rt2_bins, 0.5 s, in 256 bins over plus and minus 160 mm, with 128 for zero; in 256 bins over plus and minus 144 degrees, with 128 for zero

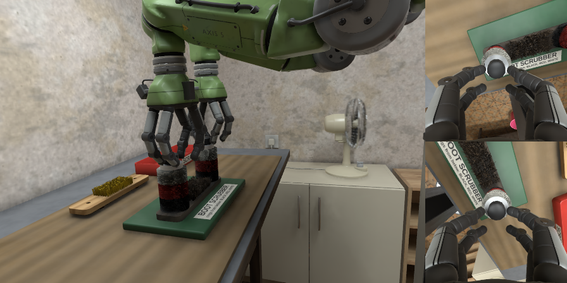R 410 -71 147, 0 0 -100, 93 -37 0, 35, tips 18 -25 147, 18 25 147, -18 25 147, -18 -25 147. L 400 131 146, -1 0 -100, -31 -95 0, 34, tips 18 25 147, 18 -25 147, -18 -25 147, -18 25 147. Base. Camera 151 604 267, 34 -92 -18, -94 -34 -6

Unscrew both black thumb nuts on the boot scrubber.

0 129 128 128 128 128 129 207 128 133 128 128 124 128 128 124 128 128 132 128 129 128 128 128 128 128 232 128 122 128 128 132 128 128 132 128 128 124 128 128 128 128
